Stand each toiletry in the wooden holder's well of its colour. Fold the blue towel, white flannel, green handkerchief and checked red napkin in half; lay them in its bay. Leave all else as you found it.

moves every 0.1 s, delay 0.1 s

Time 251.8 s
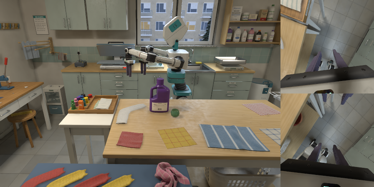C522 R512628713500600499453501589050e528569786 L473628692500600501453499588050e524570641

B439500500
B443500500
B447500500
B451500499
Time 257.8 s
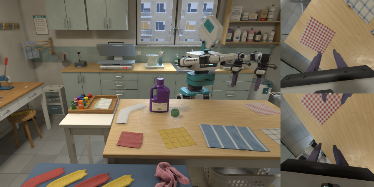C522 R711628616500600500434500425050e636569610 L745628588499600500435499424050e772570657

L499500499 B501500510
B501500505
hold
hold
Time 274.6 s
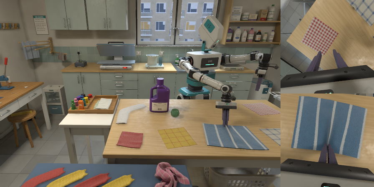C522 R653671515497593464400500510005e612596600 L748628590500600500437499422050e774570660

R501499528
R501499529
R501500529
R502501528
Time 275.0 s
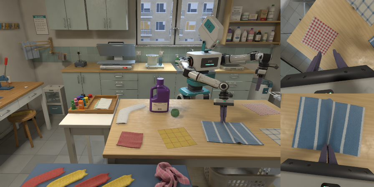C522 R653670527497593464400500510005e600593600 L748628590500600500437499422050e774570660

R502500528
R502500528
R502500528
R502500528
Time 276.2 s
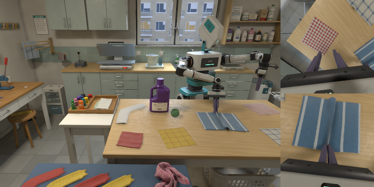C522 R656670565497593464400500510005e586591602 L748628590500600500437499422050e774570660

R501500528
R502500528
R502500529
R502500529
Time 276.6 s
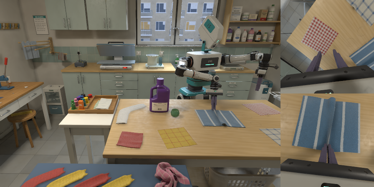C522 R656670577497593464400500510005e585591603 L748628590500600500437499422050e774570660

R502500528
R502501528
R502501528e509500498
R502500528e510500498
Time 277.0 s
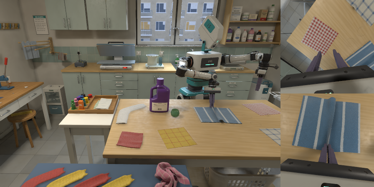C522 R657670590497593464400500510005e587592602 L748628590500600500437499422050e774570660

R502500528e511502498
R501501528e513503498
R501500527
R501499525
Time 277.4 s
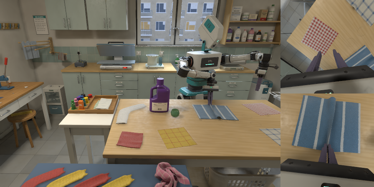C522 R658670603497593464400500510005e591593601 L748628590500600500437500422050e774570660

R501500522
R502501518
R501500514
R501500511
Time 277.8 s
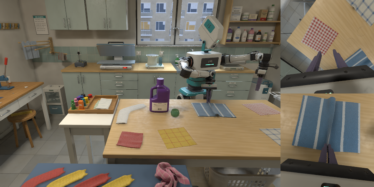C522 R658670612497593464400500510005e596594600 L748628590500600500437499422050e774570660

R500500507
R500500503
hold
hold
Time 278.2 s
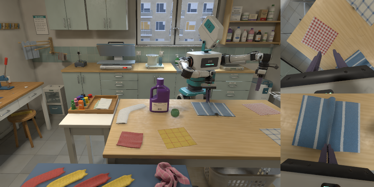C522 R659670616497593464400500510005e598595600 L748628590500600500437499422050e774570660

hold
R501500500 B500500499
L499500499 B500500497
R502500500 L498500498 B500500496
R502500500500499500500 L497500498500501500500 B500500494
R503500500 L497500498 B500500492
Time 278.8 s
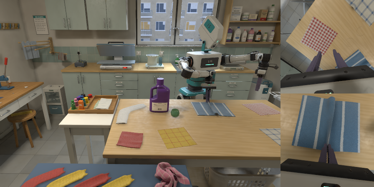C522 R659670616496593464401500510005e598595600 L747628589500600500436499423050e773570659

R504500500500499500500 L496500498500501500500 B500500490
R504500500500499501500 L496500498 B500500488
R505500500500498500500 L496500498500501500500 B500500487
R507500499500498500500 L497500498 B500500486
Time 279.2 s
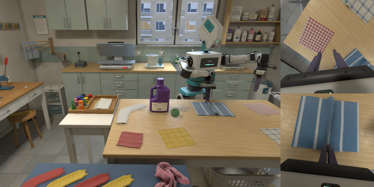C522 R657670616495593465401499511005e597595602 L741628585500600500433499426050e770570654

R508500499500498500500 L497500498 B500500484
R509500500500497500500 L497500498500501500500 B500500483
R510500500500497500500 L497500498 B500500482
R511500499500497500500 L498500498 B500500480
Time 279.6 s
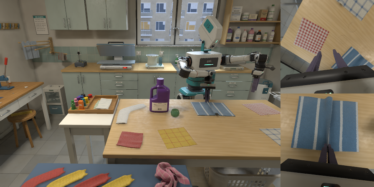C522 R656670616495593465401500512005e594595605 L734628581500600500429500430050e766570648

R511500499500497500500 L498500499 B500500479
R511500500500496500500 L498500499500501500500 B500500479
R513500500500496500500 L498500499 B500500478
R514500499500496500500 L498500499 B500500477
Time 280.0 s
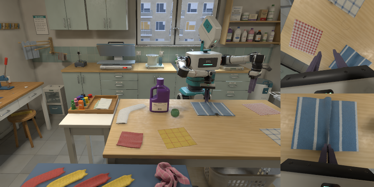C522 R656670616495593465401499513005e592595609 L725628576500600500424500435050e761570641

R514500499500496500500 B500500477
R514500500500496500500 L499500500 B500500477
R514500500500496500500 L499500500 B500500476
R514500499500496500500 B500500476
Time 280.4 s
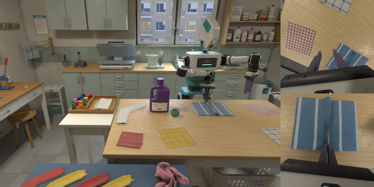C522 R655670616495593465401499514005e590595613 L714628571500600500419500441050e756570633

R515500499500495500500 B500500477
R515500499500495500500 B500500477
R515500500500496499500 B500500477
R514500499500496499500 B500500478
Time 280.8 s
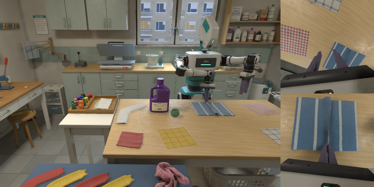C522 R655670616494593465401499513005e588595617 L704628568500600500415500447050e750570627

R514500499500496500500 L501500500 B500500478
R514500499500496500500 L502500500 B500500479
R514500500500496500500 L502500500 B500500480
R513500500499496500500 L502500501 B500500482
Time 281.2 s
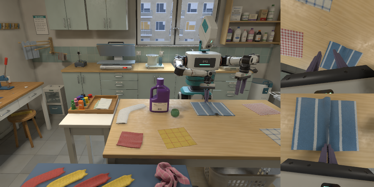C522 R655670616495593465401500514005e587595622 L695628565500600500412500453050e744570621

R513500499499496500500 L502500501500499500500 B500500483
R512500499500496500500 L503500500 B500500484
R511500500500497500500 L503500500 B500500485
R510500500500497500500 L503500501 B500500486
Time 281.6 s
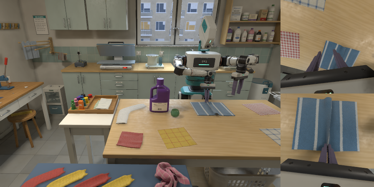C522 R656670616495593464401500513005e587595625 L688628564500600500410500457050e740570617

R509500500500497500500 L503500501 B500500488
R508500499500498500500 L503500500500499500500 B500500490
R508500499500498500500 L504500500 B500500492
R507500500500498500500 L504500501500499500500 B500500493
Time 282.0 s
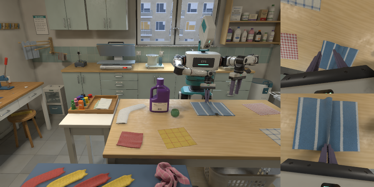C522 R657670616495593464401499512005e587595627 L684628563500600500408500460050e738570614

R505500500500498500500 L504500501 B500500495
R504500500 L504500500500499500500 B500500497
R504500500500499500500 L504500500
R503500500 L504500501500499500500
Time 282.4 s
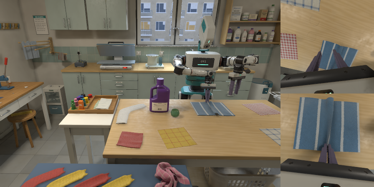C522 R658670616495593464401499511005e588595628 L683628563500600500408500461050e738570613

R502500500 L503500501
L502500500
L501500500
hold
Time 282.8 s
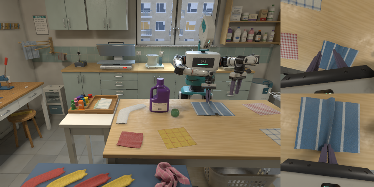C522 R659670616496593464401499510005e588595628 L685628563500600500408500460050e740570614

R500500500
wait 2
L496503500500502500500
L492508500500504500497
L486513500500506500500
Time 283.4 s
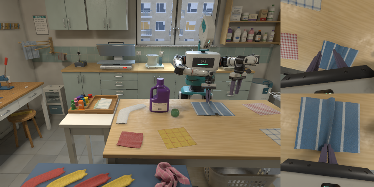C522 R659670616496593464401499510005e588595628 L684629563500600500408500461050e739570613

L481517500500508500500
L479519499500510500500
L478520499500510500500
L478520500499510500497
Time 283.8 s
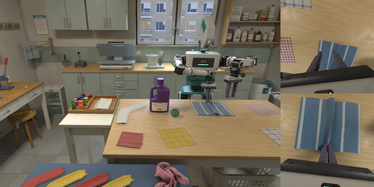C522 R659670616496593464401499510005e588595628 L676636563500600501404500472047e733574611

L478521500499511500496
L478521499500510500500
L478521499500510500500
L478520500500510500500
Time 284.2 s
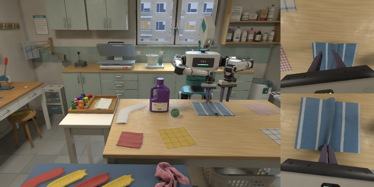C522 R659670616496593464401499510005e588595628 L667645563500600500401500488043e725578609

L479520500500510500500
L483523500499508501500
L488525500499505501497
L493527500
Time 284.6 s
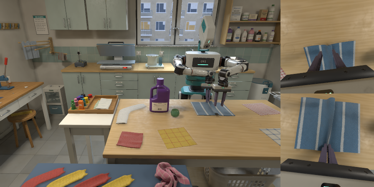C522 R658670616496593464401499510005e588595628 L658654563500600500400500502043e717583609

L496527500
L498524500
L499520500
L499514501500500500500
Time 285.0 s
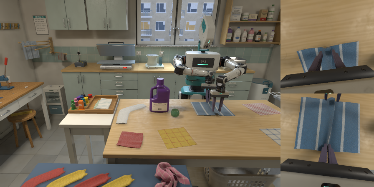C522 R659670616496593464401499510005e588595628 L655666563500600500400500504040e714589609

L500509500
L500504500
hold
hold
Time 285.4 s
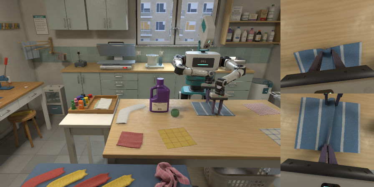C522 R659670616496593464401499510005e588595628 L655671563500600500400500504040e714592609

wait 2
L500501500
L500502500
L500502500
hold
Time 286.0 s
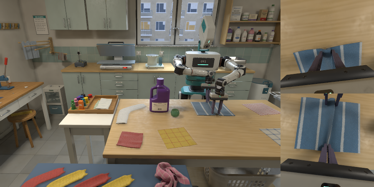C522 R659670616496593464401499510005e588595628 L655671563500600500400500504040e714592609

L500502500
hold
hold
L501501500
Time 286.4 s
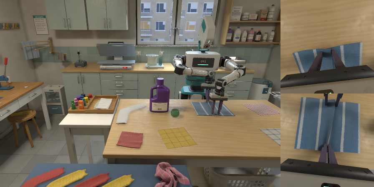C522 R659670616496593464401499510005e588595628 L655672563500600500400500504040e714592609

L501502500
hold
L500502500
L500502500500500500492
hold
L500503500
hold
L500502500
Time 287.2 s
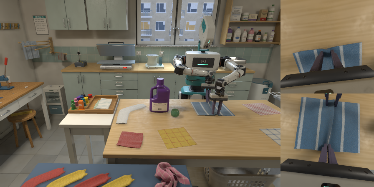C522 R659670616496593464401499510005e588595628 L655672563500600500400500504033e714592609

hold
L500503500500500500492
hold
L501502500
hold
L500503500500500500493
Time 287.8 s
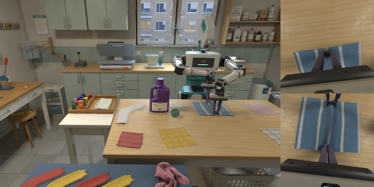C522 R659670616496593464401499510005e588595628 L655672563500600500400500504025e714592609

hold
hold
hold
L500503500501500500492
hold
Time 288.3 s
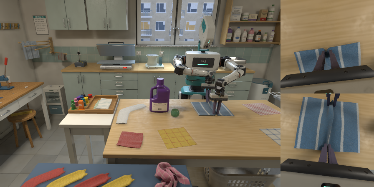C522 R659670616496593464401499510005e588595628 L655672563500600500400500504019e714592609

hold
hold
L500503500500500500495
hold
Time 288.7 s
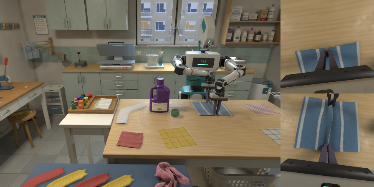C522 R659670616496593464401499510005e588595628 L655672563500600500400500504010e713593609

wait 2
L500502500500500500496
hold
L499503500
hold
L500503500500500500497
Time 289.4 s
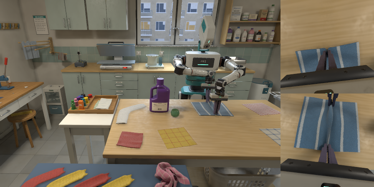C522 R659670616496593464401499510005e588595628 L656672563500600500400500504008e713592609

L500503500500500500497
L499503500500500500497
L499503500500500500497
L500503500500500500497
L500503500500501500497
L499503500500501500497
L499503500500500500497
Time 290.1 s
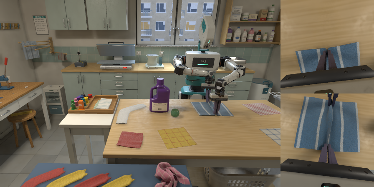C522 R659670616496593464401499510005e588595628 L656672563500600500400500504008e713592609

hold
hold
hold
R500496500 L500499500
R500491500 L500493500
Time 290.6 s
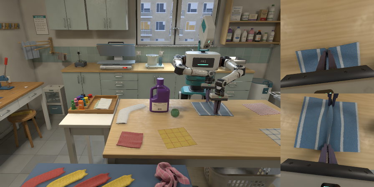C522 R659670616496593464401499510005e588595628 L656672563501600500400501504008e713592609

R500485500 L499486500499500501497
R500479500 L499479500
R500476500 L500476500500500500500
R500476500 L500476500
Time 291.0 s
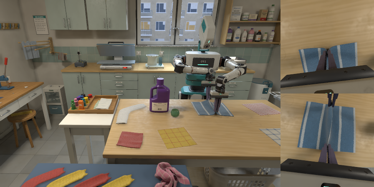C522 R659662616496593464401500510005e588591628 L655665563500600500400500504008e714589609

R499477500500500500500 L500476500
R500476500 L500476500
R500476500 L500476500
R500476500 L500476500
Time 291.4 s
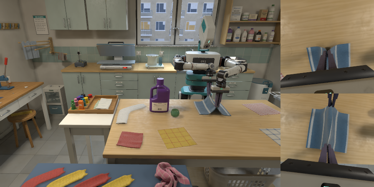C522 R659651616496593464401500510005e587585628 L656654563500600500400500504008e715584609

R500476500 L500476500
R500476500 L500476500
R500476500 L501476501
R500477500 L501476500
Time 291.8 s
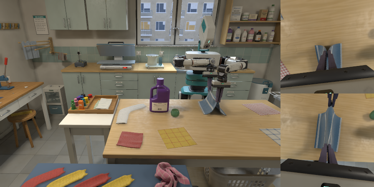C522 R659640616496593464401500510005e587579628 L656643563500600500400500504008e715579609

R501478500e502481503 L502478500
R503479500e502476504 L502479501
R504480501500499500500e502480504 L505479501500499499500
R504480501500497500500 L509480500500497500500
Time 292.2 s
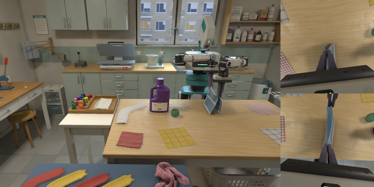C522 R659631616496593464401500510005e588571630 L657633563500600500400501504008e715574610

R502482501500495500500 L513482501500494500500
R501483500500492500500 L517483501500492500500
R502484501500490500500 L520485502501491500500
R503485501500490500500 L521486502501490500500
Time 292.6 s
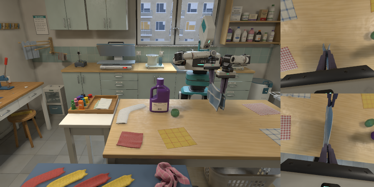C522 R660622616500593464400500500005e587567631 L663625564501600500400501494008e719570611

R504487501500490500500 L522486502500490500500
R505487500500490500500 L523487503500490500500
R505487499500490500500 L523487503500490500500
R505487500500490500500 L523487503500491500500
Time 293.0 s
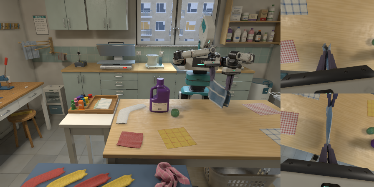C522 R662616617505593464401500485005e585565632 L673619565500600500402500479008e728567612

R505487500500490500500 L522487504501491500500
R505488499500491500500 L521488504501491500500
R505489499500492500500 L519490504500492500500
R504491499500493500500 L515491503500493500500
